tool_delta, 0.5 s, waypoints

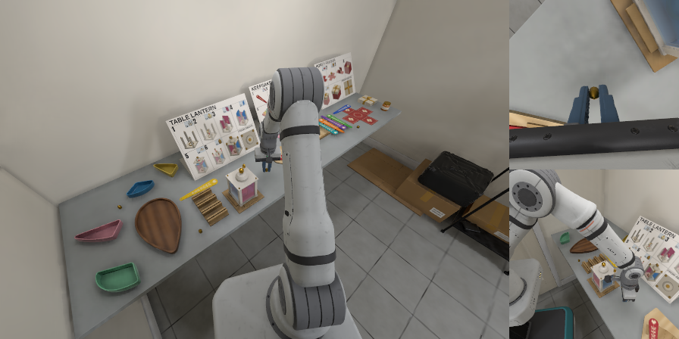R 57 678 636, 0 100 0, -100 0 -9, 13. Base. Head -14 47. Camera 736, 0 73 68, 100 0 0

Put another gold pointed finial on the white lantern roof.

R500500388500500465496
